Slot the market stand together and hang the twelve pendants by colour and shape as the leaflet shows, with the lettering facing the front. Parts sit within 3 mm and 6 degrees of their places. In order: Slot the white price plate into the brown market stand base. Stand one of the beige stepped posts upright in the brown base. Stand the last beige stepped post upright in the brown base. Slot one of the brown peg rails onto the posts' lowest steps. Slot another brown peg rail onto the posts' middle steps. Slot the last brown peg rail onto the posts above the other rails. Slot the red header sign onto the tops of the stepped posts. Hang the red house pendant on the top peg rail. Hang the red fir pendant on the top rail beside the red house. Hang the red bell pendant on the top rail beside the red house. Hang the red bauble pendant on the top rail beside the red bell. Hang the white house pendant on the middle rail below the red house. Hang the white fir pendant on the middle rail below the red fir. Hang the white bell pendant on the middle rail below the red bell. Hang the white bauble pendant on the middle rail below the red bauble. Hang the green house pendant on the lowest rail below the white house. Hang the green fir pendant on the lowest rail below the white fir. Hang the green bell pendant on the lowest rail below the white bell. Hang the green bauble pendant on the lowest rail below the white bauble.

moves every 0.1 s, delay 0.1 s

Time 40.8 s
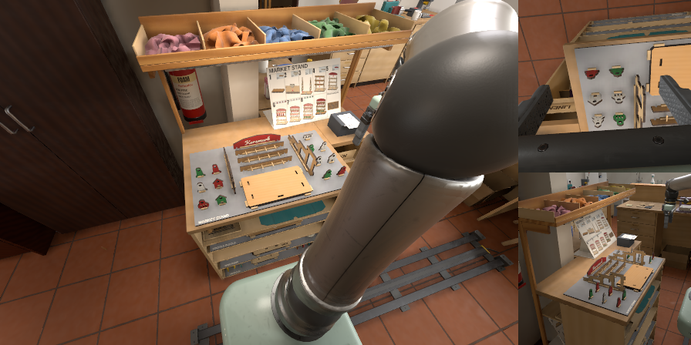C550 R585592358500600500404500472110e537521282

hold
B500495500
B500482500
B500468500
B500462500
B500468500
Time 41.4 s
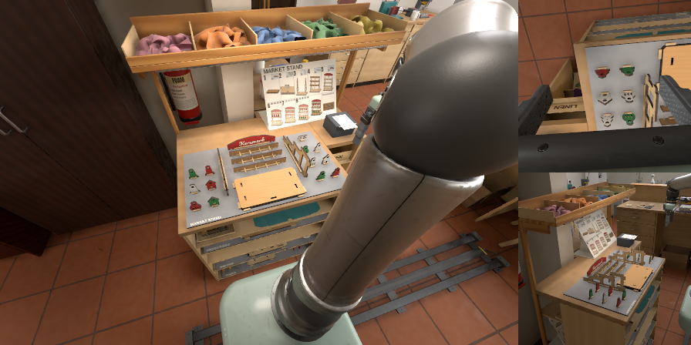C550 R585592358500600500404500472110e535521281

B500483500
hold
hold
hold
hold
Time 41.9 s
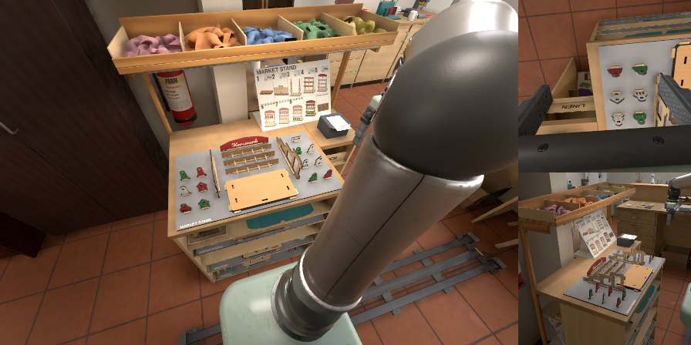C550 R585592358500600500404500472110e538521282

hold
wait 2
R500503500
R500509500e500509500
R500517500e500518500
R500522500e500522500
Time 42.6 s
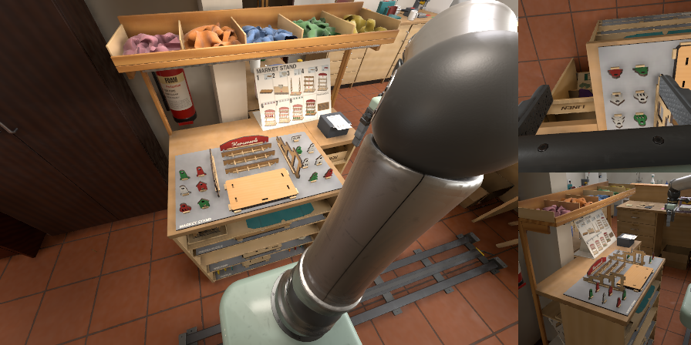C550 R585593358500600500404500472110e538520282

R500526500e500521501
R500524500e500520500
R500520500e500520500
R500519500e500520500
R500519500e500520500
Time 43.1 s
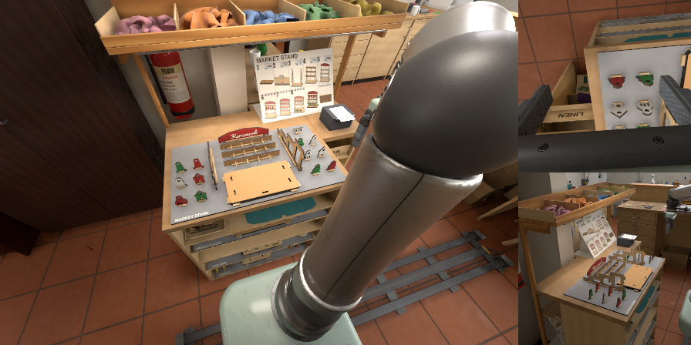C550 R585594358500600500404500472110e538520282

R500519500e500520500
R500517500e500520499
R500512500e500519499
R500505500
hold
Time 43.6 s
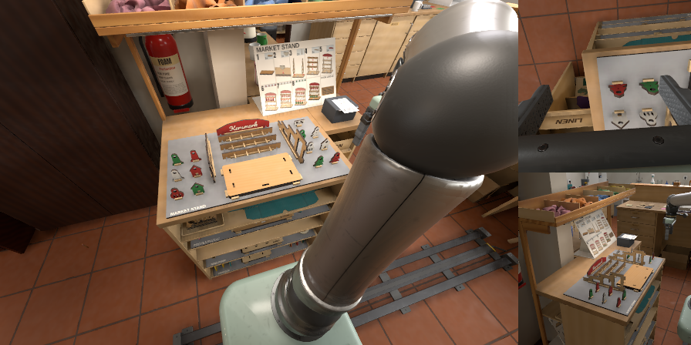C550 R585592358500600500404500472110e538521282

hold
hold
hold
R497503506500496500460
R494506513500492500460
R490509521500489500460
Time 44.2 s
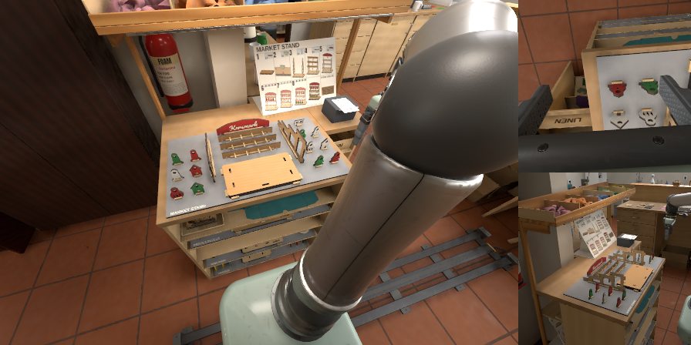C550 R584592360500600500405500470110e538521283

R488510526500485500460
R486512529500483500460
R486513529500483500462
R486512530500483500500
R486512530501483500500
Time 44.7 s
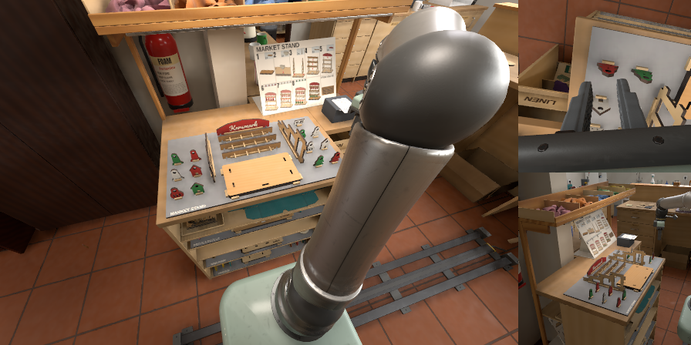C550 R578598373500600500417500444025e539524293

R485512530501483500500
R486512529500483500500
R486513530500483500500
R486513530500483500500
R486512530501483500500
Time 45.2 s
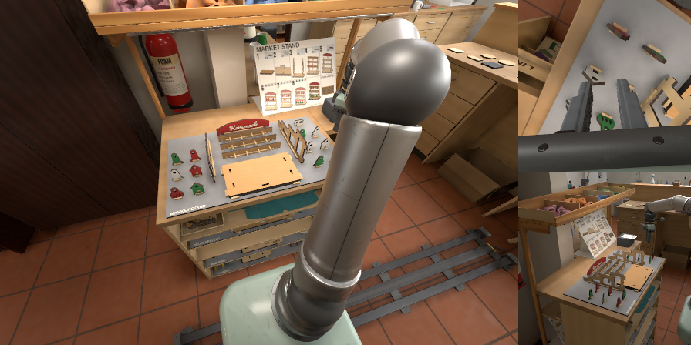C550 R570605390500600500439500420025e540529306

R486512529501483500500
R486512529500482500500
R486513530500483500500
R486513530500483500500
R486512529501483500500
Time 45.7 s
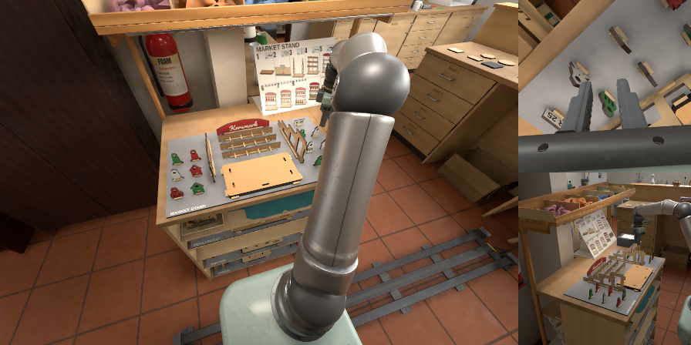C550 R562612407500600500469500405025e542537320

R486512530501483500500
R486512530500483500500
R486513530500483500500
R486513529501483500500
R486512528501484500500
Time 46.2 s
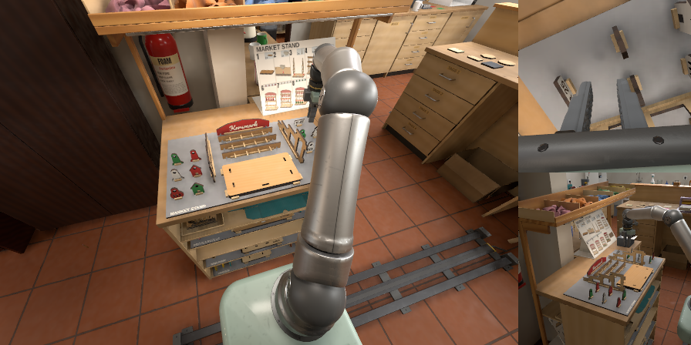C550 R554619423500600499502499400025e542549334

R487511527500485500500
R490508521500488500500
R494506513500492500500
R497503506501496500500
hold
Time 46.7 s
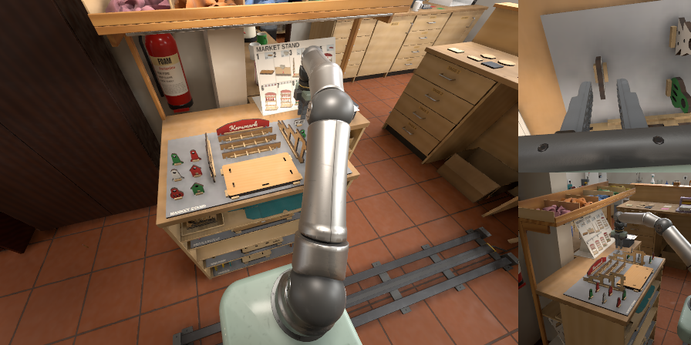C550 R548624436500600499527499404025e541562346

R500499500
hold
R500502500
R500509500
R500517501
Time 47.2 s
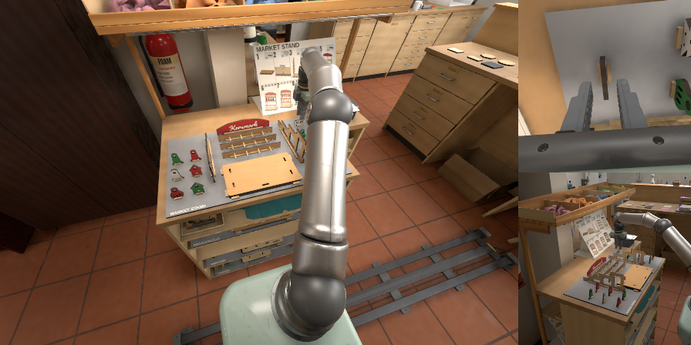C550 R547625436500600500528500404025e541562346

R500519500500500501500
R500516500
R501509500
hold
R500500500
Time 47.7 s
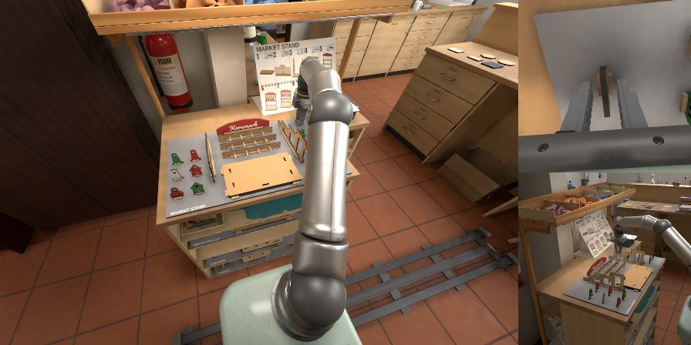C550 R548632436499600500528500404025e542563346

R500500500500500500476
hold
hold
hold
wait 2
R499488500
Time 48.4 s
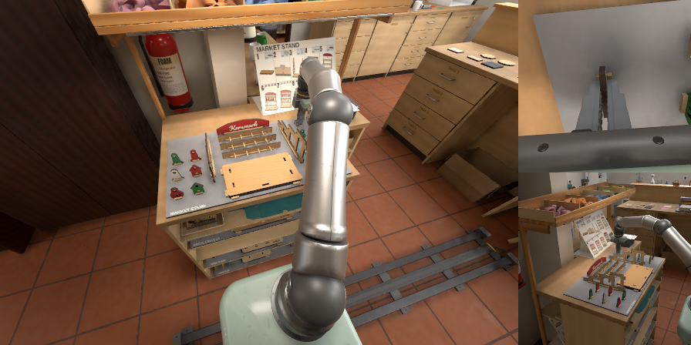C550 R548632436499600500528500404005e542563346

R498475497
R494466487
R490463477
R486463468499500500500
R483467463
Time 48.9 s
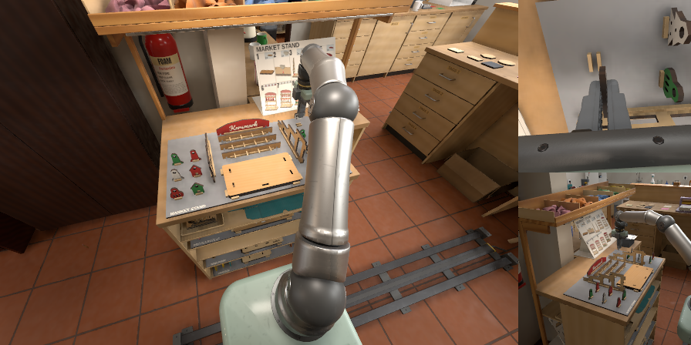C550 R545619431499600501528501404005e540555340

R480476458
R479486453
R478493451
R477496451
R477498452
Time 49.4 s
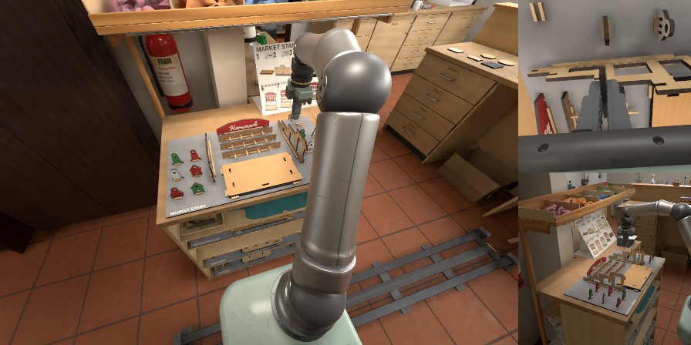C550 R534608407499600500528500404005e536534317

R478499452500500501500
R478502451501500501500
R477505452502500501500
R477509453502500501500
R478513454503500501500
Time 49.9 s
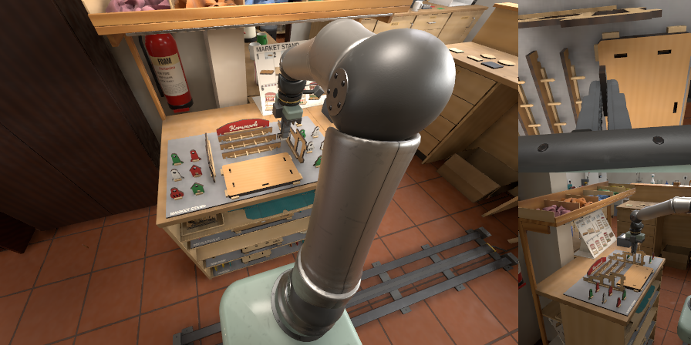C550 R522608380498600503528503404005e531523292

R478516455504500501500
R478517456505500501500
R480519458505500502500
R483521462504500502500
R490520475
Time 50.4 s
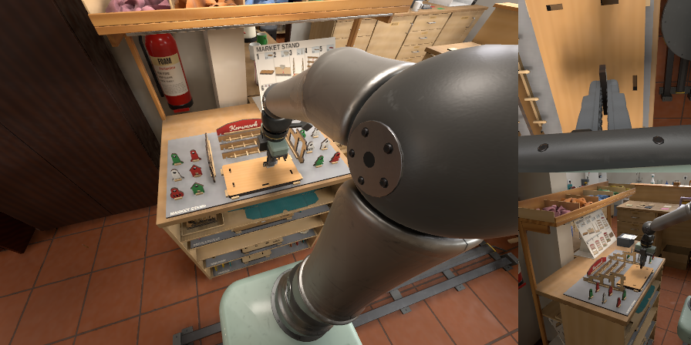C550 R510617355496599511528512405005e528520269

R497517487
R500511495
R500505498
hold
hold
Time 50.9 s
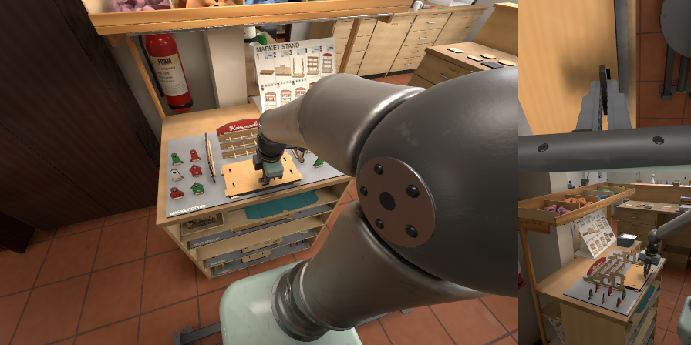C550 R507625347495599513527513405005e528520265

R500500500
hold
R500501500501500500500
R500504500
R499507499
R499507500
R500505499
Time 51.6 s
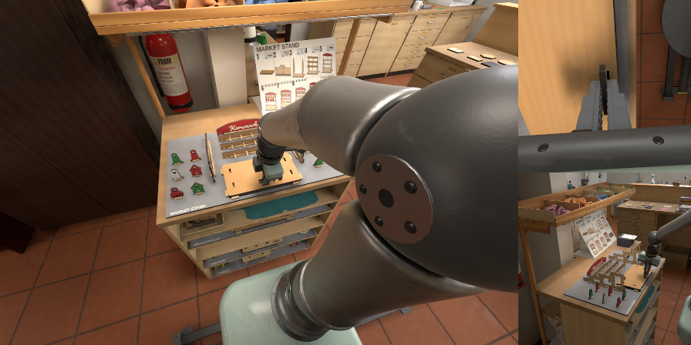C550 R507627347495599514527514405005e528520265

hold
R501506498
R501506497
R501506496
R501507497495500498500
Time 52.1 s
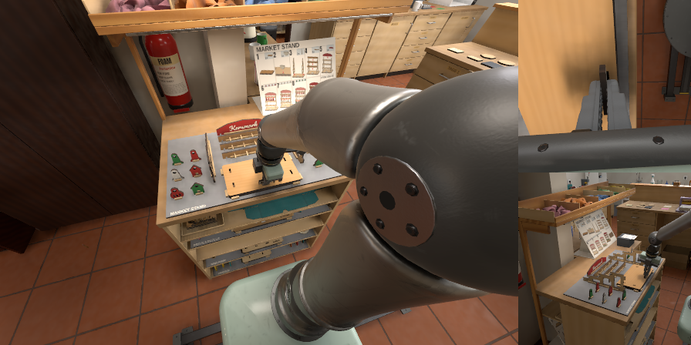C550 R507627347495599515527516405005e528520265

R501508498492500497500
R500510500490500497500
R500512500491500497500
R500514500493499498500
R500513500496499499500
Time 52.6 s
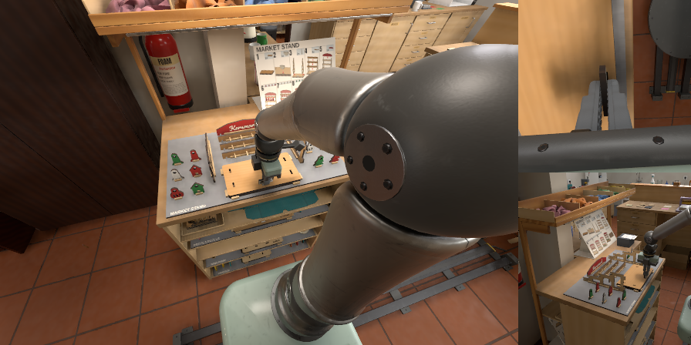C550 R507628348499600504528504404005e528520272

hold
R500502500
hold
hold
R500499500500501500519
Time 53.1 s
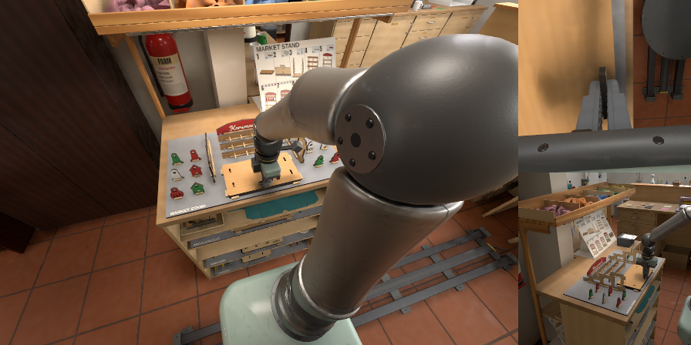C550 R507631347500600501529501404005e528520276

hold
R500500500
hold
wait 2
R500490500
R499478500
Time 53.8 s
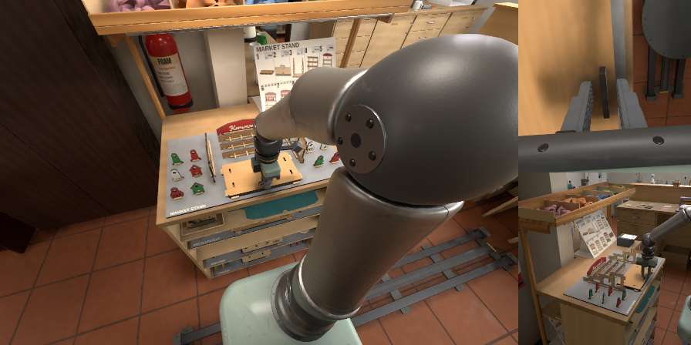C550 R507631347500600500528501404024e528520276

R495471504499504499500
R489471508498509497500
R484479511498514496500
R482488512497516496500
R481491513497516496500
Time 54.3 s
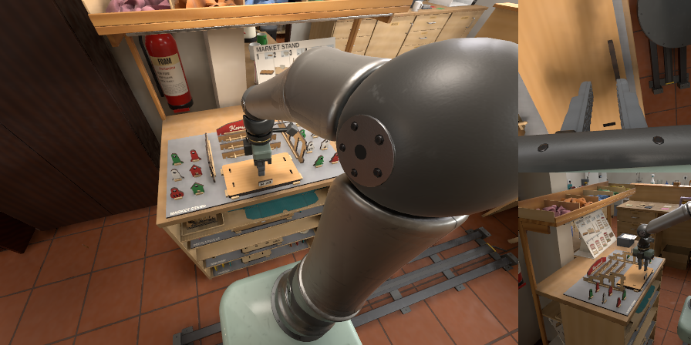C550 R502617351504600498512498401024e527520274

R481491513497517495500
R480491512498517495500
R480492513498516496500
R481491512497516496500
R481491513497517495500
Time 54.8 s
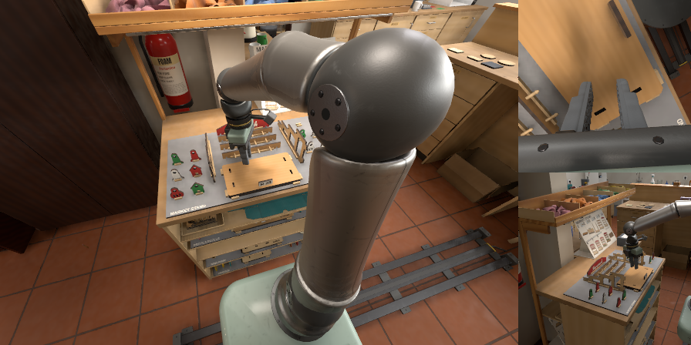C550 R491612358511599490480493402024e525522287

R480491513498517495500
R480491512498516496500
R481492512497516496500
R481492512497517496500
R480493513497517496500
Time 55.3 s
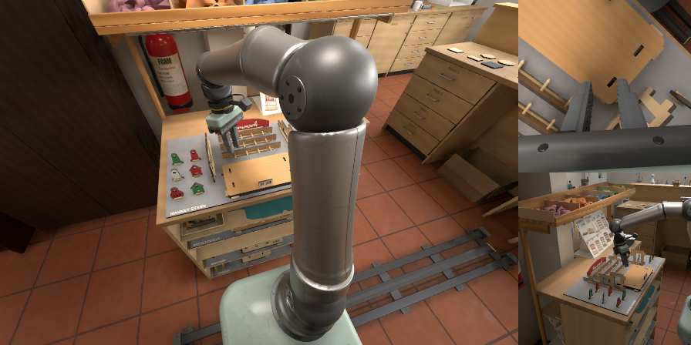C550 R480607365515597481449491414024e520527301

R480494512498516495500
R479498512498516495500
R480501512497516496500
R480504513497516496500
R479506513498517496500
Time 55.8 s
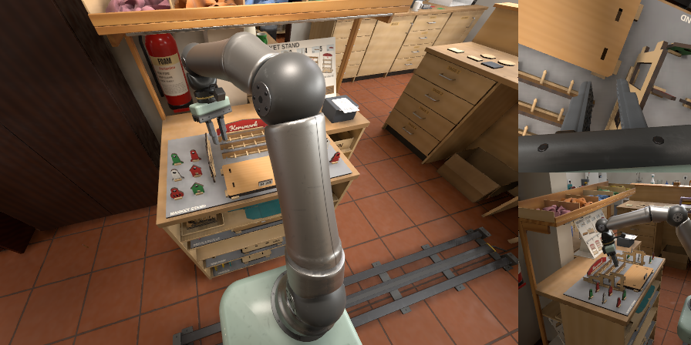C550 R469605372516594471424493435024e512534314

R479508512498517496500
R480508513498516495500
R480508512497515496500
R482508511498515496500
R486506508498512497500
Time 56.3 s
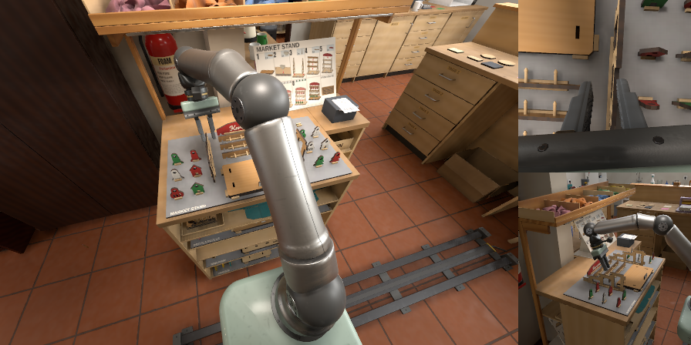C550 R457609379513592462407498462024e502546326

R490504505499507498500
R496502503500503499500
R499500501500501500500
R500500500
hold
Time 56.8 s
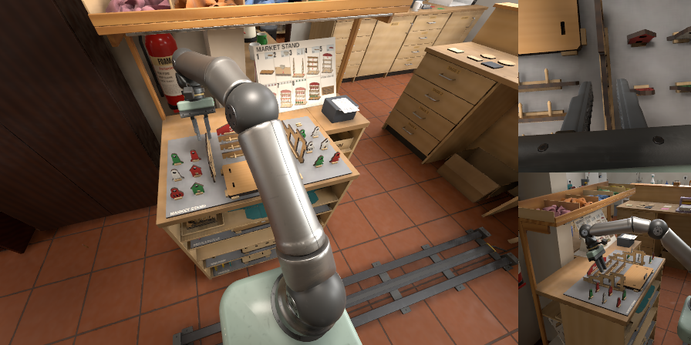C550 R454611381512591460404500472024e498551330

hold
hold
R501506498497500500500
R502512496494500499500
R502518494492500497500
R502520492491500497500
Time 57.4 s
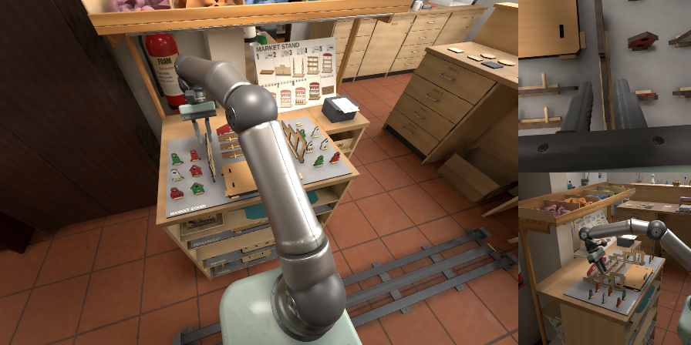C550 R454614379513588454404500472024e498553332

R502522492490500497500
R503520492490500498500
R502515494493500498500
R502510496495500498500
R500506498
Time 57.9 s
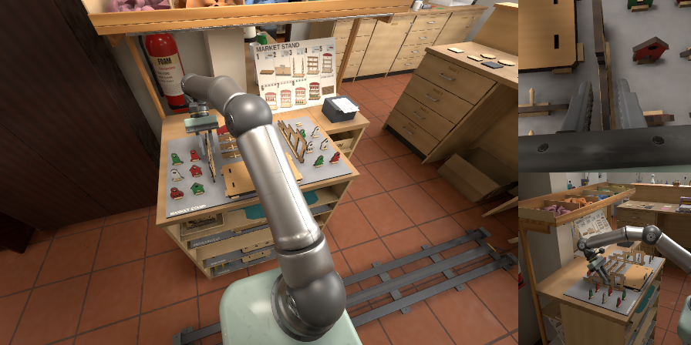C550 R456624375517579441404500472024e496560337

hold
hold
R500499500500500500476
hold
hold
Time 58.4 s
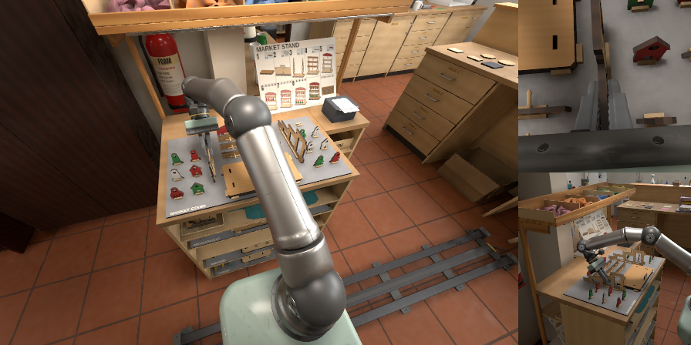C550 R455625375518578440404500472006e496561338

hold
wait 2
R501495499503500501500
R501489497507500502500
R502482494512500504500
R502479493515500505500
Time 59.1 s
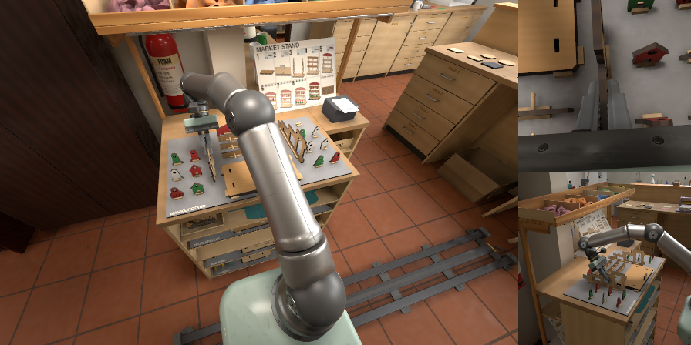C550 R456622374516582446404500472006e497557335

R504479492516500505500
R506482492516501504500
R507483492517501505500
R506483492517500505500
R506483492517500505500
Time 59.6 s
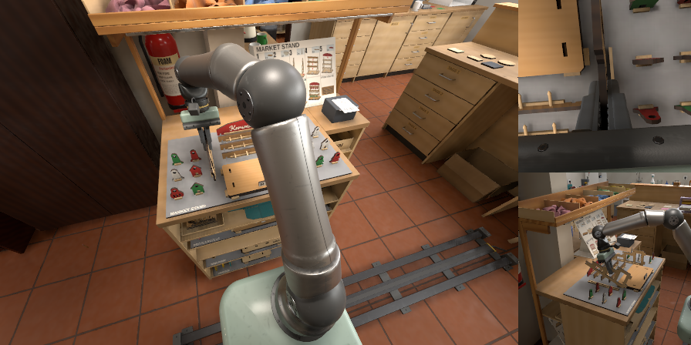C550 R459612370507596474404499472006e506537316

R506484493517500505500
R507484492517500504500
R507485492516499504500
R508487491517499504500
R509491491517499503500
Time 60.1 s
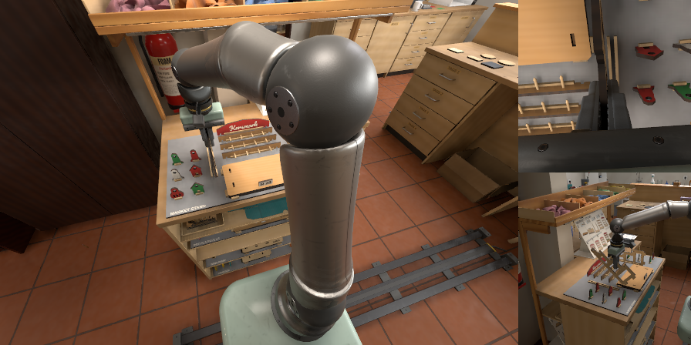C550 R462603365498600506404500471006e516525294

R510495491517499502500
R511497491517498502500
R512498490517498501500
R512499490517498501500
R511499490517498501500
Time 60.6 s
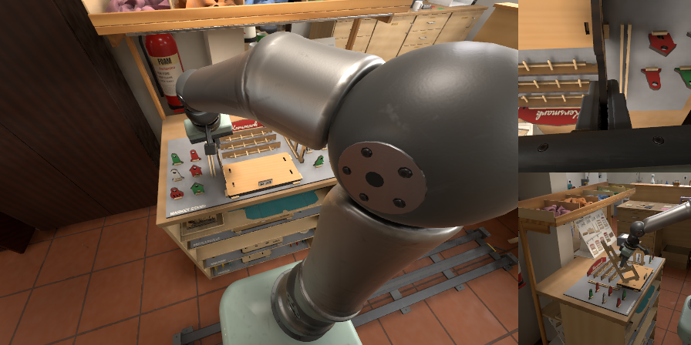C550 R468601360494592539405506469006e525520272

R511498490517499501500
R510499491517499501500
R509500493517499502500
R505503497517499503500
R501505501515500503500
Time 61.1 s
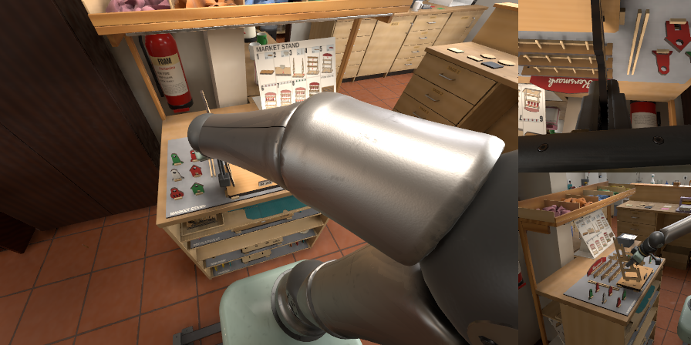C550 R474601356489574566405513470006e533521255

R499505502511500503500
R499504501507500502500
R500502500504500501500
hold
R500500500
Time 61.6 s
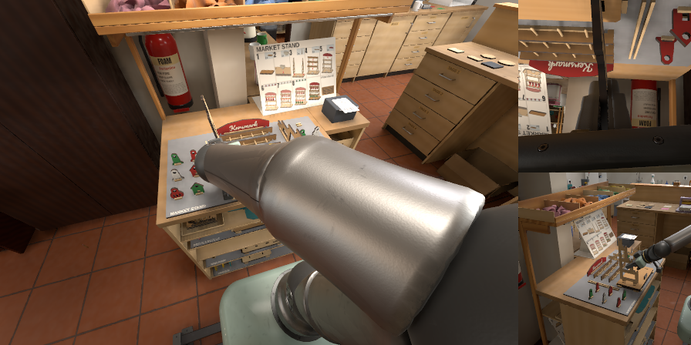C550 R474603356487562577405514472006e529522248

hold
hold
hold
R500503500e495501498
R500506500e493501499
R500506500e496500501
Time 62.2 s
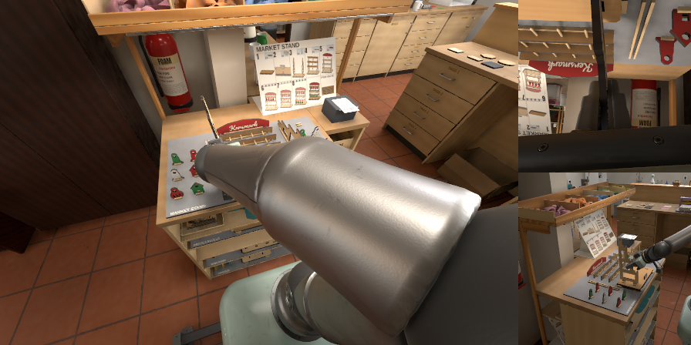C550 R473604356487562577405514472006e528522248

R500504500e498499502
R499502500e499499501
R498501499e499500501
R498501499e500500501
R498501500500500501500e500500501
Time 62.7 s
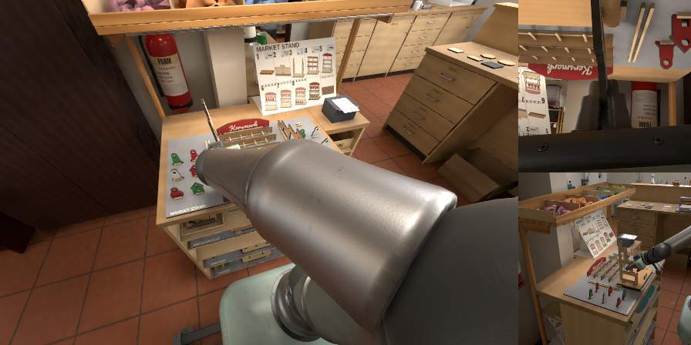C550 R473606356487562577405514472006e526522249

R501502501499500504500
R505502502498500507500
R508503502498499509500
R508505502498500508500
R506504502498500505500
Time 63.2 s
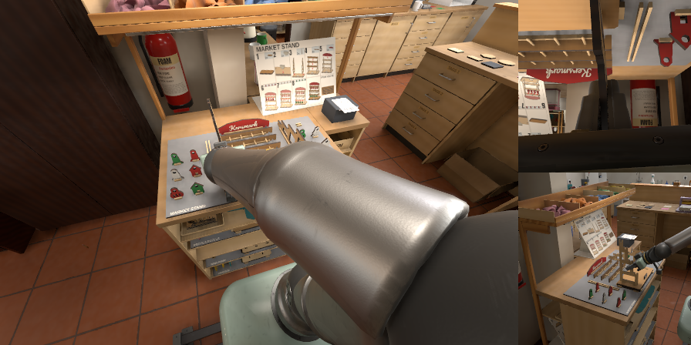C550 R475607357481562576404505472006e526522247

R503504501499500503500
hold
hold
hold
hold
